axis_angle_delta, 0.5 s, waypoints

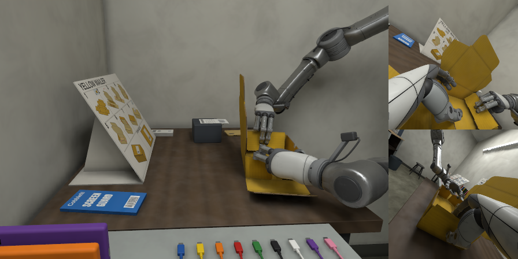R 661 -137 46, 12 38 -92, 8 92 39, 21, tips 15 29 133, 25 65 135, 7 67 135, -11 44 66. L 649 66 77, 4 -98 -18, -100 -4 -4, 56, tips 13 -15 133, 26 -87 136, 7 -87 135, -11 -43 71. Base. Camera 773 758 315, 14 -96 -26, -99 -15 1

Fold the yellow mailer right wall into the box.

right position: 0.1 -0.2 -0.1; rotation: -0.65 0.04 -0.76 0.2; gripper: 0.2; thumb: 0.0 1.4 -0.3; index: -0.1 -1.1 -0.3; middle: 0.0 -1.2 -0.4; ring: 0.0 0.0 -0.2
left position: 0.0 0.1 -0.6; rotation: -0.33 0.91 0.26 0.7; gripper: 5.9; thumb: -0.1 0.3 0.1; index: -0.1 0.0 0.0; middle: -0.3 0.0 0.1; ring: -0.1 0.0 0.0
base: 0.0 0.0 0.0
